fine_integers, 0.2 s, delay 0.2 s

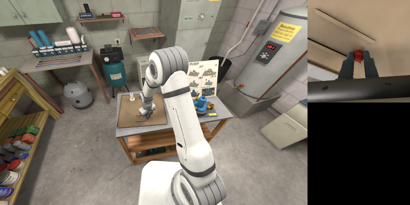R 492 227 26, 0 0 -100, 67 -74 0, 17. Base. Camera 3 155 730, 67 4 -74, 6 -100 0
49222,22721,2588,29321,11240,45,1720,0,0,0

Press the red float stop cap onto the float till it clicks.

49529,21711,5185,29119,11752,48,826,-2,0,1
